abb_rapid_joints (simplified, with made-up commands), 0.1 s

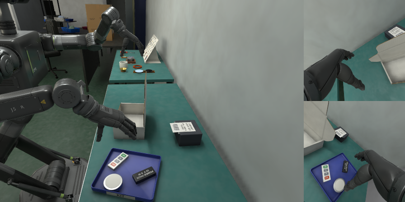R joints -5 85 11 103 79 -55 13, 449 -486 212, 8 4 -100, 100 3 8, 96, tips 15 -12 123, 21 106 124, 4 106 125, -13 107 122, -28 104 102. L joints 87 12 -54 83 46 -105 51, 563 36 360, 0 0 -100, -100 0 0, 96, tips 15 12 123, 21 -106 124, 4 -106 125, -13 -107 122, -28 -104 102. Torso joints 335. Base. Camera 464 -977 616, 19 86 -48, 98 -20 3
T_ROB_R: MoveAbsJ [-4.9,84.6,11.1,102.9,79.3,-55.3,12.7], v10, fine, tool0;
T_ROB_R: g_MoveTo 96.0;
T_ROB_R: Set_thumb [15.0,-12.1,123.1];
T_ROB_R: Set_index [21.1,105.7,124.2];
T_ROB_R: Set_middle [3.9,106.3,125.3];
T_ROB_R: Set_ring [-12.5,106.7,121.6];
T_ROB_R: Set_little [-28.2,104.4,102.2];
T_ROB_L: MoveAbsJ [87.1,12.1,-53.6,82.7,45.7,-104.7,51.2], v10, fine, tool0;
T_ROB_L: g_MoveTo 96.0;
T_ROB_L: Set_thumb [15.1,12.0,123.1];
T_ROB_L: Set_index [21.1,-105.7,124.2];
T_ROB_L: Set_middle [4.0,-106.2,125.3];
T_ROB_L: Set_ring [-12.5,-106.9,121.6];
T_ROB_L: Set_little [-28.1,-104.4,102.2];
Set_torso [335.0];
Set_base [0.0,0.0,0.0];

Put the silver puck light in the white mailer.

T_ROB_R: MoveAbsJ [-6.7,77.0,8.5,99.2,73.8,-53.5,6.2], v500, fine, tool0;
T_ROB_R: Set_thumb [14.9,-12.0,123.1];
T_ROB_L: MoveAbsJ [87.1,12.2,-53.6,82.7,45.7,-104.7,51.2], v10, fine, tool0;
